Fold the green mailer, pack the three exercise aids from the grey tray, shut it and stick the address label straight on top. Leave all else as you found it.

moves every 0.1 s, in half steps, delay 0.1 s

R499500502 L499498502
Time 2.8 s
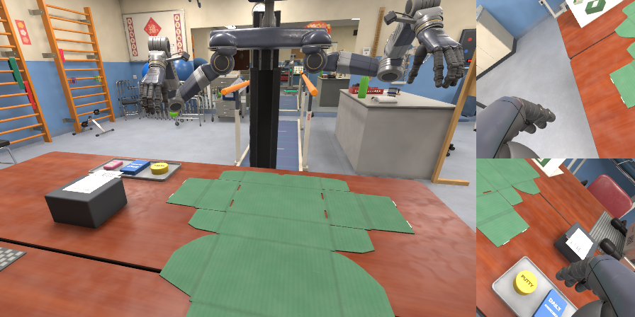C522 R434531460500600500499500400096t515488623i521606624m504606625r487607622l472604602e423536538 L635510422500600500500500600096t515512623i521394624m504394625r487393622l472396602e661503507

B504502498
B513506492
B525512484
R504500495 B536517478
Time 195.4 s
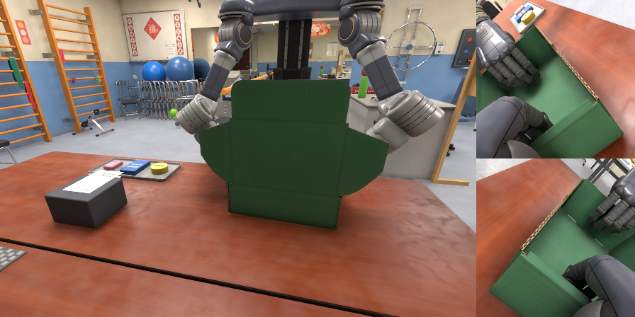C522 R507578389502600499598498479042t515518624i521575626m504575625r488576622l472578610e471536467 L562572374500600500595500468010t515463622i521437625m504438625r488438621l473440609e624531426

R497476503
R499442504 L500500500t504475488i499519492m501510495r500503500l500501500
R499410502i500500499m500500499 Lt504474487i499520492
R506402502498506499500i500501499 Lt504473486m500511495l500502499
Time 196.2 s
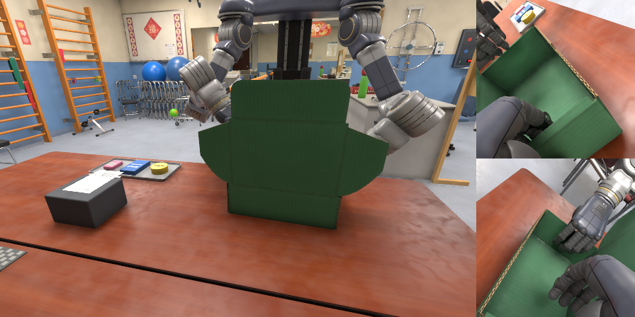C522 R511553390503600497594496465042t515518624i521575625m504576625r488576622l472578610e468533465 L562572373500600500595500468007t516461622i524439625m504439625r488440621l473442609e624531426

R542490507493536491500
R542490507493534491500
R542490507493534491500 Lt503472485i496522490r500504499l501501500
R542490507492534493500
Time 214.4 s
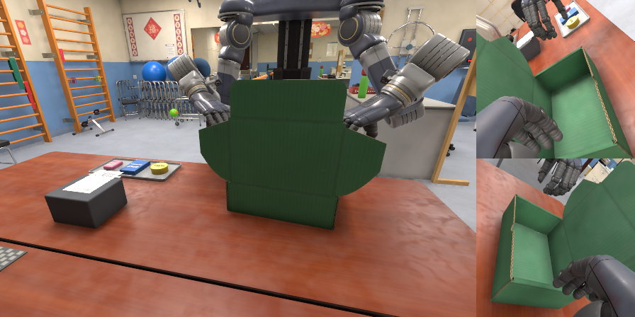C522 R488547409508599489572487432078t515501625i521594626m504594625r488595622l473594607e485545488 L570546377493600498600507497042t515482625i521425625m503425625r487424622l472422610e630532431

R401502533504478506500l500501500 L535480515499464508500
R404502531504478506500e430472498 L535480515499464508500
R404502531504476506500e415462512 L533480514499464508500
R403502533504476506500e409452523 L533482514500466506500
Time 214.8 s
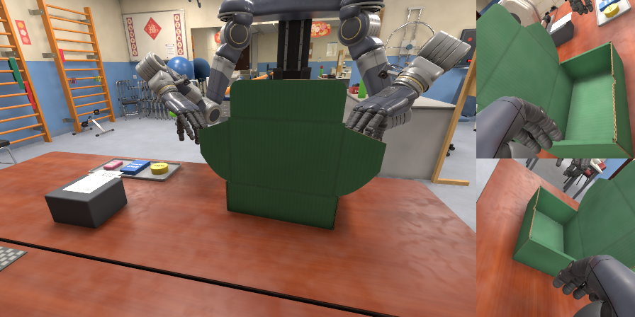C522 R467548417506600493584491446079t515500625i521594626m504594625r488595622l473595607e472541487 L577541379488599495596513526042t515482625i521425625m503425625r487424622l472422610e630538442

R403502533504478506500e409444529 L529484513500470506500
R404504531504478506500e413434530 L524486511500476506500
R404504531504478506500e418424526 L514492507501486503500
R406504532502478505500e426418522 L506498502500496500500
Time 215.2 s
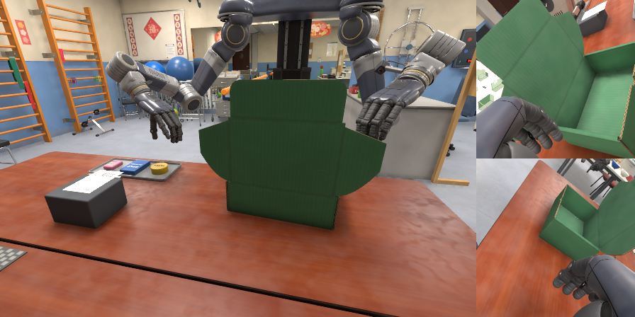C522 R444548424503600497592496462079t515500625i521594626m504594625r488595622l473594607e452528493 L583538381484598492587518545042t515482625i521425625m503425625r487424622l472422610e627542451

R408516531503480503500e436420518
R411530530503482503500e449426507
R422550527e467450497
R435566521501496503500e486478485
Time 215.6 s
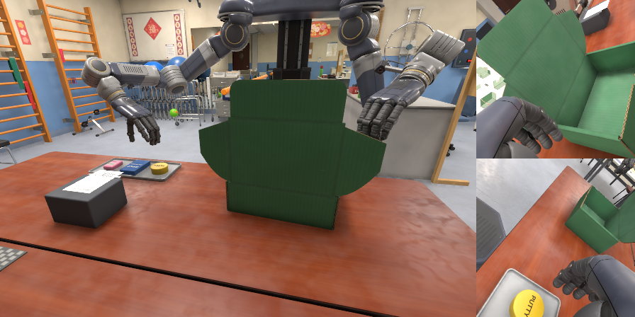C522 R424554431501600500597499475079t515500625i521594626m504594625r488595622l473594607e438511497 L583538381484598492587518546042t515482625i521425625m503425625r487424622l472422610e626542451

R450568516e496496475
R464556512499498502500
R484530509
R497508503
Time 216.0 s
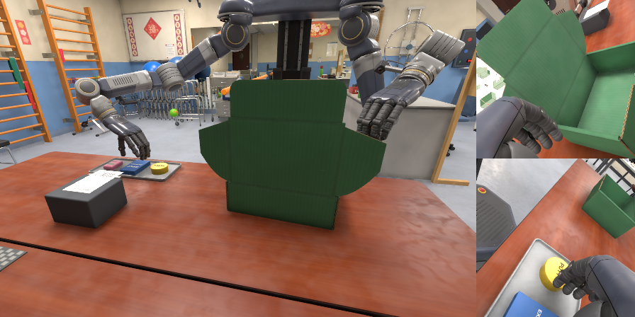C522 R413567435501600500597499476079t515500625i521594626m504594625r488595622l473594607e436508493 L583538381484598492587518545042t515482625i521425625m503425625r487424622l472422610e627542451

hold
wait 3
R504498501
L504500501
hold
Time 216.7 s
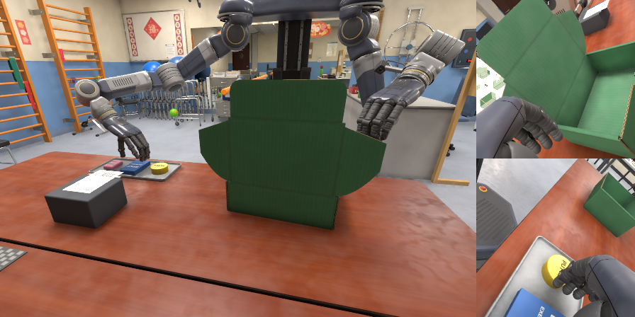C522 R413568435500600500597500477079t515500625i521594626m504594625r488595622l473594607e436508493 L583538381484598492587518545042t515482625i521425625m503425625r487424622l472422610e627542451

hold
hold
R503516497500498500500t500503500i500496500m500495500r500496500l500495502
R504536495500496500500
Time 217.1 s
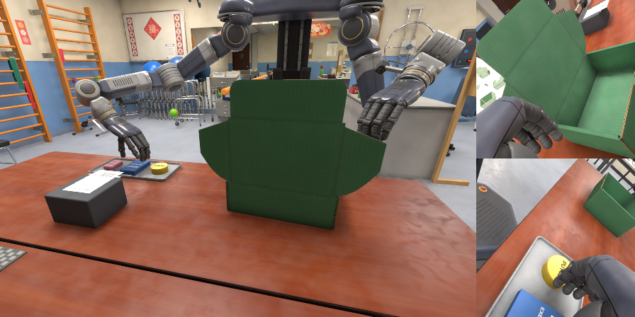C522 R413568435500600500597500477078t515500625i521594626m504593625r488595622l473594607e436508493 L583538381484598492587518545042t515482625i521425625m503425625r487424622l472422610e627542451

R503542497i500496500m500495500r500496500l500495501
R502538501t500503500i500495500m500495500r500496500l500495500 L502498501
R503524503m500495500r500496500l500496500
Rt500503500i500495500m500495500r500496500l500495500
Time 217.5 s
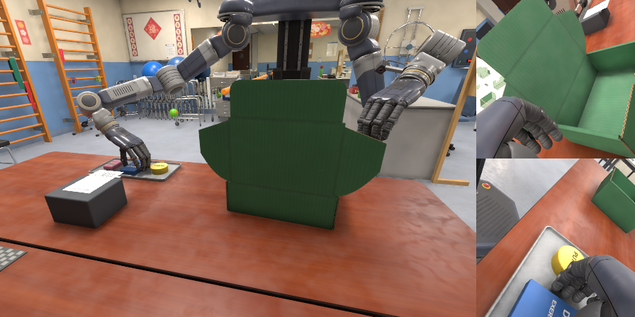C522 R414577434501600500598499478068t515504625i521587625m504586625r488589622l473586609e437510489 L583538381484598492587518545042t515482625i521425625m503425625r487424622l472422610e627542451

Rt500503500i500495500m500495500r499496500l500495500
Ri500495500m500495500r499496500l500495500
Rt500503500i500495500m500495500r500495500l500495500
Rt500503500i500495500m500495500r500495500l500495500
